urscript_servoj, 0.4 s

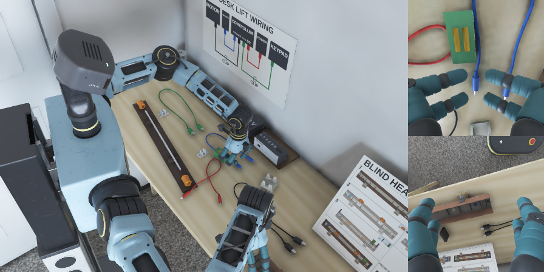R joints -21 96 24 131 97 -89 -47, 353 -321 193, 0 0 -100, 0 100 0, 112, tips 19 -66 131, 19 66 131, -19 66 131, -19 -66 131. L joints 90 19 -117 74 -83 66 76, 524 101 24, -1 3 -100, 93 37 0, 20, tips 19 18 109, 19 -18 109, -19 -18 109, -19 18 108. Torso joints 659. Base. Camera 64 -739 1142, 26 64 -72, 93 -37 0
servoj([-0.3607, 1.6777, 0.4268, 2.2840, 1.6862, -1.5522, -0.8174]) # right
rq_move(0) # right
set_thumb([0.019, -0.066, 0.131]) # right
set_index([0.019, 0.066, 0.131]) # right
set_middle([-0.019, 0.066, 0.131]) # right
set_ring([-0.019, -0.066, 0.131]) # right
servoj([1.5733, 0.3233, -2.0431, 1.2897, -1.4403, 1.1499, 1.3218]) # left
rq_move(210) # left
set_thumb([0.019, 0.018, 0.109]) # left
set_index([0.019, -0.018, 0.109]) # left
set_middle([-0.019, -0.018, 0.109]) # left
set_ring([-0.019, 0.018, 0.108]) # left
set_torso([0.659])
set_base([0.000, 0.000, 0.0000])

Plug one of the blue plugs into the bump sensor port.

servoj([1.4931, 0.2934, -2.0648, 1.2189, -1.4708, 1.0906, 1.2900]) # left
rq_move(213) # left
set_index([0.019, -0.017, 0.109]) # left
set_middle([-0.019, -0.017, 0.110]) # left
set_ring([-0.019, 0.017, 0.109]) # left
set_base([0.000, 0.000, 0.0002])
